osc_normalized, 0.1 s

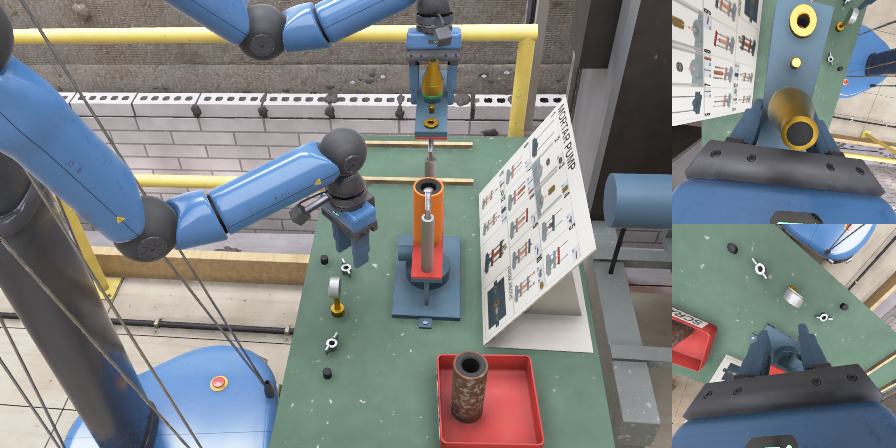R 476 -35 171, 0 1 -100, -61 79 0, 40. L 639 204 328, -3 -25 -97, -99 12 0, 56. Base. Camera 521 -893 1048, -6 73 -68, 100 1 -8

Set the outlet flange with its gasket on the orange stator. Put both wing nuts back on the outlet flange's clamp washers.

[-0.059, -0.093, -0.100, -0.004, 0.001, 0.254, 0.15, -0.017, -0.141, -0.002, 0.000, 0.000, 0.000, 0.14, 0.000, 0.000, 0.000]
